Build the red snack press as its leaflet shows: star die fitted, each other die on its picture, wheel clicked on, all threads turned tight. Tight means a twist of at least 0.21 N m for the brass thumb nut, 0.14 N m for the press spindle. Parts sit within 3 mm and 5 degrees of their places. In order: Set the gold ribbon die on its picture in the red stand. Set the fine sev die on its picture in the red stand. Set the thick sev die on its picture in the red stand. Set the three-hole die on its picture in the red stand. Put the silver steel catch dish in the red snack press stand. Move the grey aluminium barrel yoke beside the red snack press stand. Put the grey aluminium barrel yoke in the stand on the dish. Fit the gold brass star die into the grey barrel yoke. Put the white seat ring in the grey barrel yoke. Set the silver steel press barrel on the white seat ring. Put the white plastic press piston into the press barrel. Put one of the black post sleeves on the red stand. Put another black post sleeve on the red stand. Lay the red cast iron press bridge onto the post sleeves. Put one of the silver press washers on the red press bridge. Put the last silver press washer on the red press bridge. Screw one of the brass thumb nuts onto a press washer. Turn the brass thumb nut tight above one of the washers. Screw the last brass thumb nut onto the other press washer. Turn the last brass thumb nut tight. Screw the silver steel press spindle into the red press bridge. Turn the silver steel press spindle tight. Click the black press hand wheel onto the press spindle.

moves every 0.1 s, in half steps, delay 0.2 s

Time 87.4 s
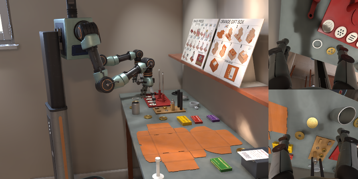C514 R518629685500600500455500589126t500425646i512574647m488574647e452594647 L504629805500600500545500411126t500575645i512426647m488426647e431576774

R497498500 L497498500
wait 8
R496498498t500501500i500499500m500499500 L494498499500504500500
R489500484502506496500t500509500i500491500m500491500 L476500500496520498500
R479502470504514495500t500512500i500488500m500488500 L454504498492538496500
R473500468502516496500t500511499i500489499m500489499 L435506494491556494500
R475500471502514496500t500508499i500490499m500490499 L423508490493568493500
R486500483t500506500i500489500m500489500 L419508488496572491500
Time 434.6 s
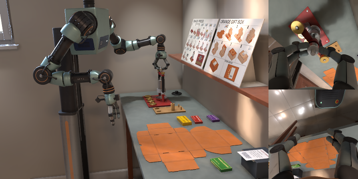C514 R468629596514599498513500599074t500454645i512545647m488545647e381567601 L548599772499600502584502446022t500521629i512483630m488482630e471552782

L499500498500598500500
L499500498500614500500
L497500500499618498500
L497500500499616498500
L497500500500616500500
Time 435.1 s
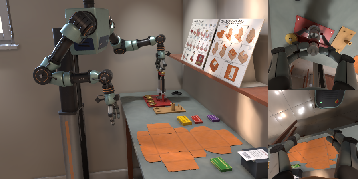C514 R468629596514599498513500599074t500454645i512545647m488545647e381567601 L548599772501600502520502402022t500521629i512483630m488482630e470551783

L497500500500614500500
L497500500500614500500
L497500500500614500500
L497500500500610500500
L497500500500608500500
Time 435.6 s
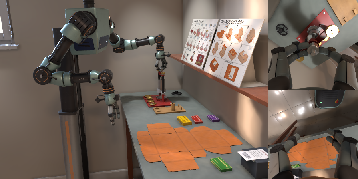C514 R468629596514599498513500599074t500454645i512545647m488545647e381567601 L548599772503600501429502429022t500521629i512483630m488482630e468550784

L498500501500608500500
L498500501500610500500
L498500501500608500500
L498500501501610502500
L498500501501610502500
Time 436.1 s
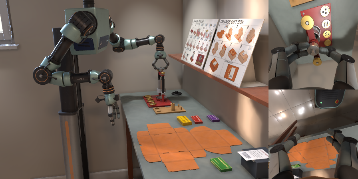C514 R468629596514599498513500599074t500454645i512545647m488545647e381567601 L548599772502600498403503525022t500521629i512483630m488482630e468549785

L498500501500610500500
L498500501500612500500
L500500500502608499500
L500500500502608499500
L500500500500610500500
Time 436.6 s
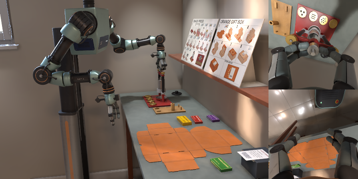C514 R468629596514599498513500599074t500454645i512545647m488545647e381567601 L547599772499600497473502596022t500521629i512482630m488482630e470550784

L500500500500610500500
L500498500500610500500
L500498500502610499500
L499500498502610499500
L499500498500612500500
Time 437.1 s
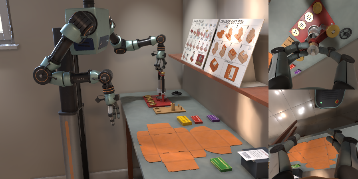C514 R468629596514599498513500599074t500454645i512545647m488545647e381567601 L547599772497600500576502565022t500521629i512482630m488482630e471552782

L499498498500600500500
L499498498500560500500
hold
hold
L499498498499502498500
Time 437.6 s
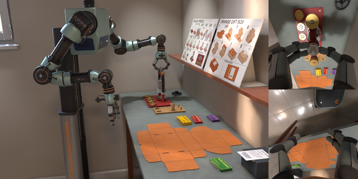C514 R468629596514599498513500599074t500454645i512545647m488545647e381567601 L548599772497600501600503502022t500521629i512482630m488482630e471553781

L499500498500504500500t500494498i500506497m500506498
Lt500498499i500502499m500502499
L499500498500488500500t500501500i500499500m500499500
L500498500499448496500t500502500i500498500m500498500
L500496500498410494500t500502500i500498500m500498500
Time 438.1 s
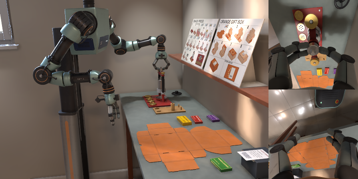C514 R468629596514599498513500599074t500454645i512545647m488545647e381567601 L548599772497600501600503504023t500522629i512482630m488481631e471553781

L499496498499392496500t500502500i500498500
L497498500500388497500t500501500
L499498498500386500500
L499496498500386500500t500499500
L497496500500390500500
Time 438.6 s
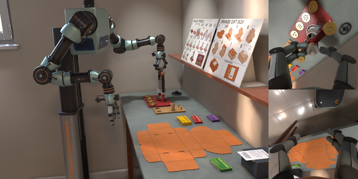C514 R468629596514599498513500599074t500454645i512545647m488545647e381567601 L548599772500600500553500585028t500524629i512479630m488479631e470551783

L496498501500390500500
L496498498500390500500
L496498498500386500500
L496498498500390500500
L498498497500388500500
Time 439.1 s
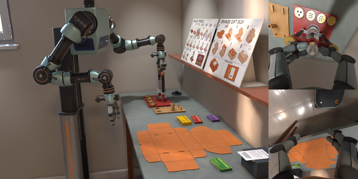C514 R468629596514599498513500599074t500454645i512545647m488545647e381567601 L547599772500600500453500588027t500523629i512479631m488479631e470551784

L499498498500390500500
L499498498500388500500m500499500
L498498497500386500500i500499500
L498498497500388500500
L498498497500388500500
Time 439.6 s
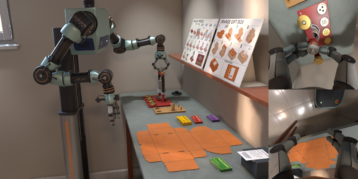C514 R468629596514599498513500599074t500454645i512545647m488545647e381567601 L547599772499600500400499502027t500523629i512479631m488478631e470551783

L498498497500386500500
L498496497502388499500t500500501
L498496497502388499500
L499498498500388500500
L500498497500388500500
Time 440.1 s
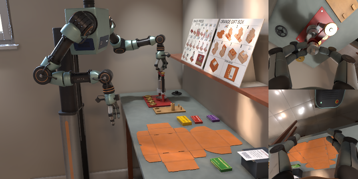C514 R468629596514599498513500599074t500454645i512545647m488545647e381567601 L547599772500600500449500414028t500523629i512478631m488478631e469551783

L500498497500390500500
L499498498500390500500
L500498500500386500500
L500498500500390500500
L497498500500388500500t500498500i500502500m500502500
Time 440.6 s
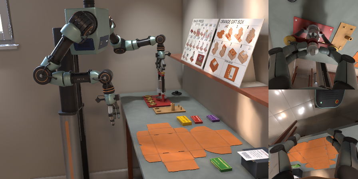C514 R468629596514599498513500599074t500454645i512545647m488545647e381567601 L548599772500600500550500413028t500523630i512478631m488478631e470551783

L497500500502420499500t500495500i500505500m500505500
L499498498502464499500m500505500
L498498497500522500500t500499499i500501499m500501499
L498498497500578500500t500496497i500503498m500504497
L496498498500606500500t500494496i500504497m500505497
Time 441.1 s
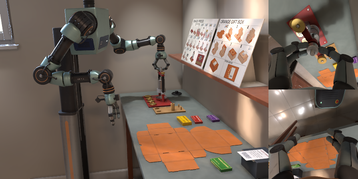C514 R468629596514599498513500599074t500454645i512545647m488545647e381567601 L548599772500600500589500453023t500521630i512481631m488480632e470551783

L496498498500612500500
L496498498500614500500t500494497i500505498m500506498
L496496498500610500500t500493496m500506497
L496496498500612500500
L496498501500612500500t500491496i500507497m500508497
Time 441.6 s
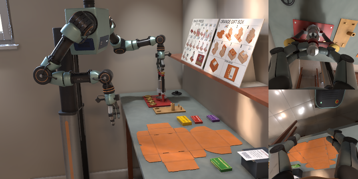C514 R468629596514599498513500599074t500454645i512545647m488545647e381567601 L548600771500600500509500400022t500520629i512481630m488481630e470552783

L496496501500610500500
L496496501500612500500
L496498501500614500500
L497498502500612500500
L497498502498614501500
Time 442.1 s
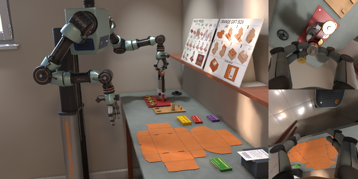C514 R468629596514599498513500599074t500454645i512545647m488545647e381567601 L547600772500600500412500452021t500519629i512481630m488481630e469551783

L497498502498612501500
L498498501500610500500
L498498501500612500500
L500498503500610500500
L500498503500614500500
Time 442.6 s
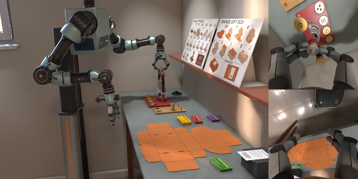C514 R468629596514599498513500599074t500454645i512545647m488545647e381567601 L547600772500600500415500553021t500519629i512481630m488481630e469551784

L500498503500614500500
L501498502501614502500
L500498500503610500500
L500498500502610499500
L500498500500612500500
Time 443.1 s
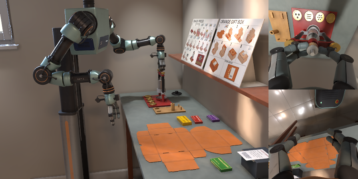C514 R468629596514599498513500599074t500454645i512545647m488545647e381567601 L547600772500600500505500600021t500519629i512481630m488481631e470551783

L502498499500612500500
L500498497500612500500
L500498497502614499500
L500498497502610499500
L499498498500590500500
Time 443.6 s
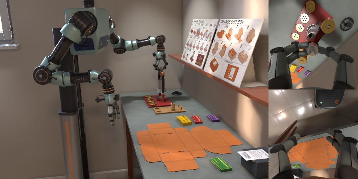C514 R468629596514599498513500599074t500454645i512545647m488545647e381567601 L548600772500600500590500544021t500519629i512481630m488480631e470552783

L499498498500546500500
hold
hold
L499498498500502497500
L499498498500504497500t500494497i500506497m500507497
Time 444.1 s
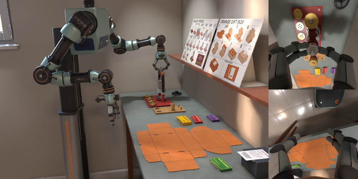C514 R468629596514599498513500599074t500454645i512545647m488545647e381567601 L548600772500600500600500504021t500519629i512481630m488481631e470552782

L499498498500502500500t500498499i500502499m500502499
L499498498500490500500t500501500i500499500m500499500
L497496500500450500500t500502500i500498500m500498500
L497496500500410500500t500502500i500498500m500498500
L497496500500392500500i500498500
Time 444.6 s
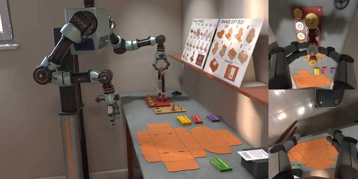C514 R468629596514599498513500599074t500454645i512545647m488545647e381567601 L548600772500600500599500510023t500520629i512480630m488479631e470552783

L497496500502390499500m500499500
L497496500502386499500t500501500
L497498500500388500500
L496498501500390500500
L496498498500388500500t500501500
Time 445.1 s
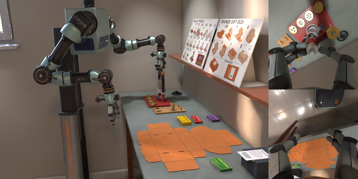C514 R468629596514599498513500599074t500454645i512545647m488545647e381567601 L548599772500600501543499590027t500522629i512478630m488478631e470551783

L496498498500388500500
L496498498500388500500
L496496498500390500500
L498496497500390500500
L498498497500388500500
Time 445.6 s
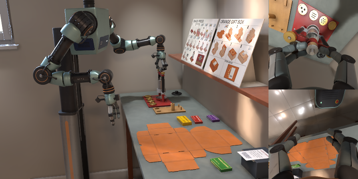C514 R468629596514599498513500599074t500454645i512545647m488545647e381567601 L547600772499600500435499576028t500523629i512478630m488478631e470551783

L498498497500388500500
L498498497500390500500
L498498497502390499500
L498498497502390499500
L498498497500388500500
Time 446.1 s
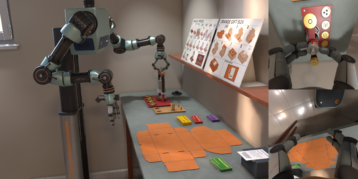C514 R468629596514599498513500599074t500454645i512545647m488545647e381567601 L547600772499600500402499481028t500523629i512478630m488478631e470551783

L498498497500390500500
L499498498500390500500
L499496498500388500500
L500496497502388499500
L500498497502388499500
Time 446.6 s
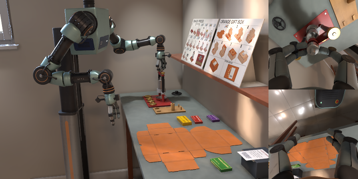C514 R468629596514599498513500599074t500454645i512545647m488545647e381567601 L547600772499600499469499405028t500523629i512478630m488478631e470551783

L499498498500390500500
L500498500500388500500
L500498500500390500500
L499500498500390500500t500498500i500502500m500502500
L497500500502422499500t500495500i500505500m500505500
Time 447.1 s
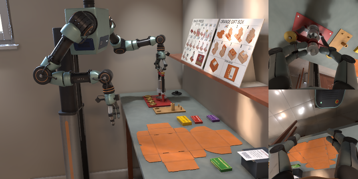C514 R468629596514599498513500599074t500454645i512545647m488545647e381567601 L548600772500600500568500426028t500523629i512478630m488478631e470552783

L497498500502466499500m500505500
L496496498500522500500t500501500i500501500m500502500
L498498497500576500500t500498498i500502499m500503498
L498498497500606500500t500494496i500505497m500505496
L496498498500612500500t500491495i500507496m500507496
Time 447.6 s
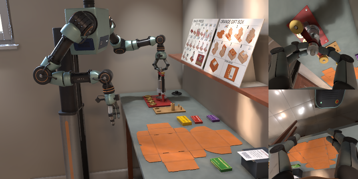C514 R468629596514599498513500599074t500454645i512545647m488545647e381567601 L548600772500600500574500433023t500521629i512481631m488481631e470552783

L496496498500610500500t500492496i500506497
L496496498500614500500t500491496i500507497m500508497
L496496498500612500500
L496496498500610500500
L494496499500612500500
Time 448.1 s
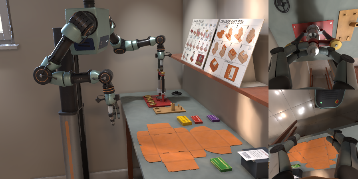C514 R469629596514599498513500599074t500454645i512545647m488545647e381567601 L548600772500600500477500403022t500520629i512481630m488481630e470552783

L496496501499612498500
L496496501500614500500
L496496501500612500500
L497496502500612500500
L497496502500612500500
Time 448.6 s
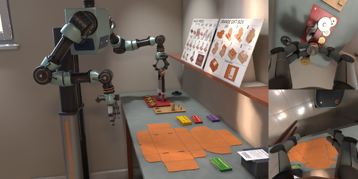C514 R468629596514599498513500599074t500454645i512545647m488545647e381567601 L547600772500600500404500472022t500520629i512481630m488481631e469551783

L497498502500612500500
L497498502501612502500
L498496501501614502500
L500498503500612500500
L500498503500612500500
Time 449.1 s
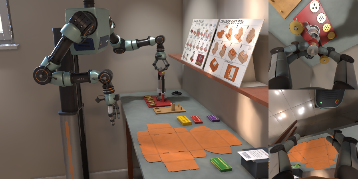C514 R468629596514599498513500599074t500454645i512545647m488545647e381567601 L547600772500600500422500563022t500520629i512481630m488481631e469551783

L500496503500612500500
L500498500500614500500
L500498500502610499500
L500496500502612499500
L500498500502610499500
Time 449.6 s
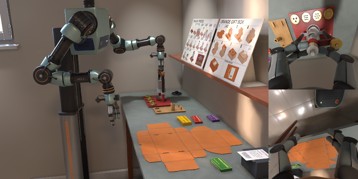C514 R468629596514599498513500599074t500454645i512545647m488545647e381567601 L548600772500600500517500599022t500520629i512481630m488481631e469551783

L500498500502610499500
L500498500500610500500
L499498498500614500500
L499498498502592499500
L499496498502544499500
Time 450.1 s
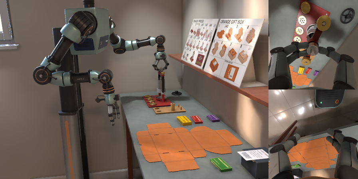C514 R468629596514599498513500599074t500454645i512545647m488545647e381567601 L548600772500600499597500523021t500520629i512481630m488481631e470552783

hold
L499498498500502500500
hold
hold
L500496500500502497500
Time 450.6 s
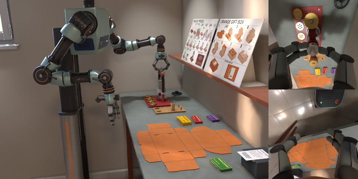C514 R468629596514599498513500599074t500454645i512545647m488545647e381567601 L548600772500600500600500503021t500520629i512481630m488481631e470552782

L499496498500504497500t500494497i500506497m500507497
L499496498500502500500t500498499i500502499m500502499
L500496500500490500500t500501500i500499500m500499500
L498496501500450500500t500502500i500498500m500498500
L497496500500410500500t500503500i500498500m500498500
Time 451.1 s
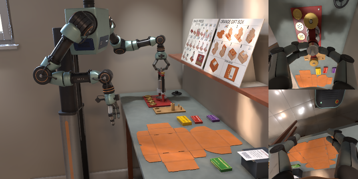C514 R468629596514599498513500599074t500454645i512545647m488545647e381567601 L548600772500600500600500505023t500520629i512480631m488480631e470552783

L497496500500390500500t500502500
L497496500502390499500
L497498500500390500500
L496498498500388500500
L496498498500390500500
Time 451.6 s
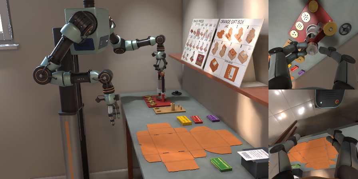C514 R468629596514599498513500599074t500454645i512545647m488545647e381567601 L548600772500600500553500585027t500523629i512478631m488478631e470551783

L496498498500390500500
L497498500500390500500
L496498498500390500500
L496498498500386500500
L496496498500388500500
